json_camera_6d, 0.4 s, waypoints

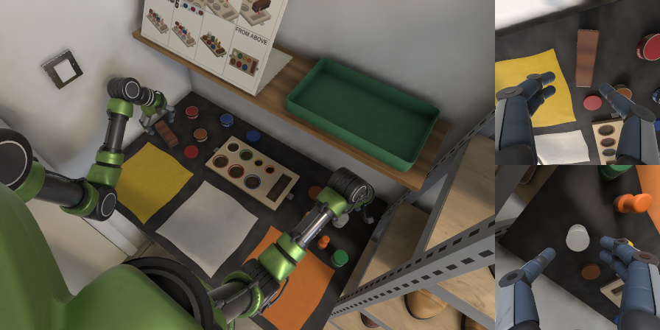R 319 151 967, -1 52 85, -95 27 -18, 67, tips 0 -43 145, 12 41 147, -12 41 147. L -327 -152 1124, -5 50 86, 81 -48 32, 66, tips 0 42 145, 12 -41 147, -12 -41 147. Base. Camera 991, 1 -52 -85
{"right": {"position": [0.319, 0.151, 0.967], "rotation": [0.321, 0.809, -0.492, -0.947, 0.267, -0.180], "gripper": 0.067, "thumb": [0.000, -0.043, 0.145], "index": [0.012, 0.041, 0.147], "middle": [-0.012, 0.041, 0.147]}, "left": {"position": [-0.327, -0.152, 1.124], "rotation": [-0.578, -0.720, 0.385, 0.815, -0.481, 0.323], "gripper": 0.066, "thumb": [0.000, 0.042, 0.145], "index": [0.012, -0.041, 0.147], "middle": [-0.012, -0.041, 0.147]}, "base": [0.000, 0.000, 0.000]}

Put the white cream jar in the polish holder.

{"right": {"position": [0.319, 0.178, 1.010], "rotation": [0.323, 0.808, -0.493, -0.946, 0.269, -0.179], "gripper": 0.068, "thumb": [0.000, -0.043, 0.145], "index": [0.012, 0.043, 0.147], "middle": [-0.012, 0.043, 0.147]}, "left": {"position": [-0.325, -0.151, 1.122], "rotation": [-0.609, -0.680, 0.408, 0.793, -0.515, 0.327], "gripper": 0.066, "thumb": [0.000, 0.042, 0.145], "index": [0.012, -0.041, 0.147], "middle": [-0.012, -0.041, 0.147]}, "base": [0.000, 0.000, 0.000]}
